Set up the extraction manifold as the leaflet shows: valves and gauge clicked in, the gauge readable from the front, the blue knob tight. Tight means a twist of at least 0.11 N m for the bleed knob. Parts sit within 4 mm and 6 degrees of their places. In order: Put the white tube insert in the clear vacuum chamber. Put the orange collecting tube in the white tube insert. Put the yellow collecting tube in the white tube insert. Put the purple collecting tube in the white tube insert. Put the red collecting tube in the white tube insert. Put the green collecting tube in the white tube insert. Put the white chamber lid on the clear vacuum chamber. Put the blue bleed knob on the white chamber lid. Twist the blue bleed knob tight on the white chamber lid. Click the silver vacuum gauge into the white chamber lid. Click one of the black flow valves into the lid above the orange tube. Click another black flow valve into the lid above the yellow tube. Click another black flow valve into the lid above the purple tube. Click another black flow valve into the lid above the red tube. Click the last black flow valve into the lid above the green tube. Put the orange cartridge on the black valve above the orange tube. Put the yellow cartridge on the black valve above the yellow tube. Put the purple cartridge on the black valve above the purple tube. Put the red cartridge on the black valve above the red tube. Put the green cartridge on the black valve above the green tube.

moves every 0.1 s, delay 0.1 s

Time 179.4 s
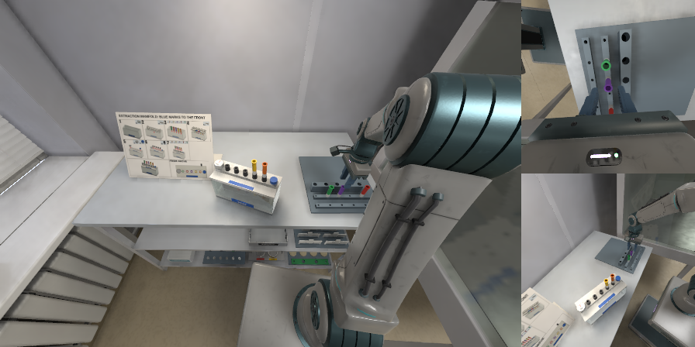C548 R588633360500600500500500600036e555527293

hold
hold
R500500500
hold
hold
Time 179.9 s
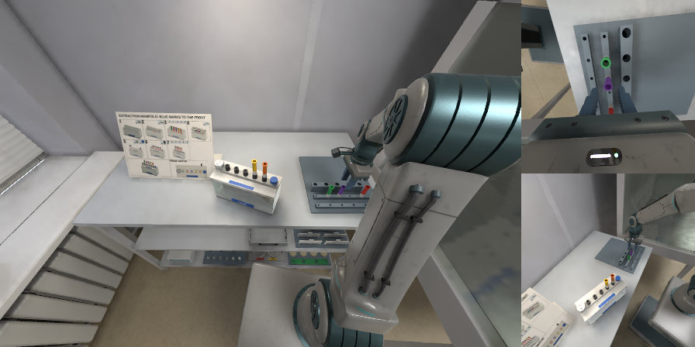C548 R589634359500600500500500600036e556528294

hold
R500510500
R500519500
R500522500499499500500
R500517500
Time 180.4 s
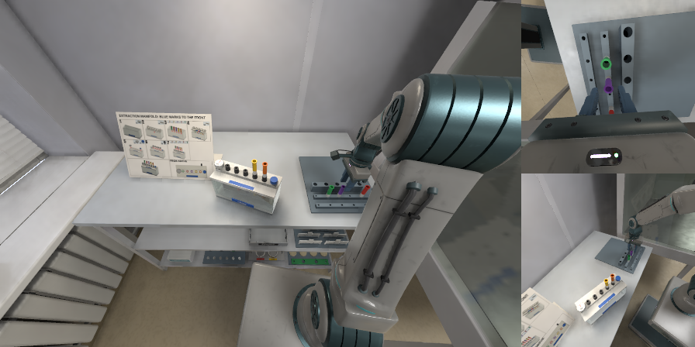C548 R589637359500600500500500600036e556529296

R499510500
hold
hold
R500500500500500500464
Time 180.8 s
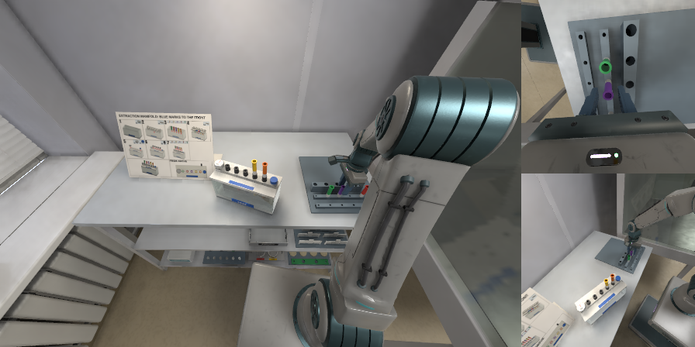C548 R589642360500600499499501600036e557530299

hold
hold
hold
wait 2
R500486500
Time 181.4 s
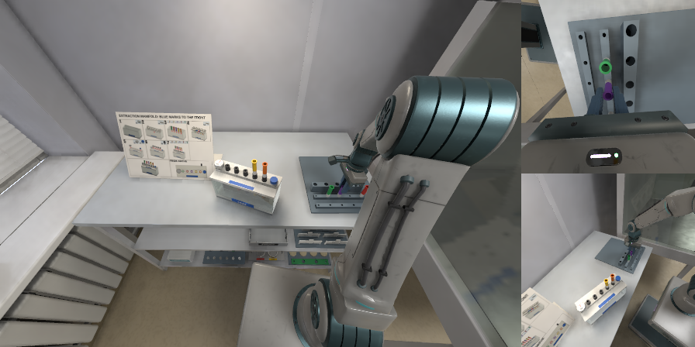C548 R589642360500600499499501600018e557530299

R500471500
R496456501
R490451502500501500500
R474454505500503500500
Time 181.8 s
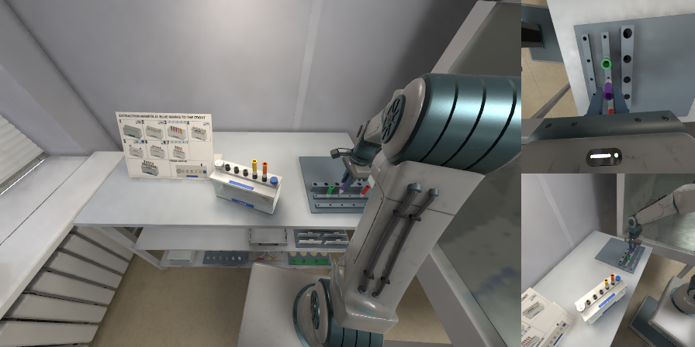C548 R589632360500600500499500600018e555528293

R458462507500505500500
R444471510500506500500
R438478511500507500500
R435483512500508500500
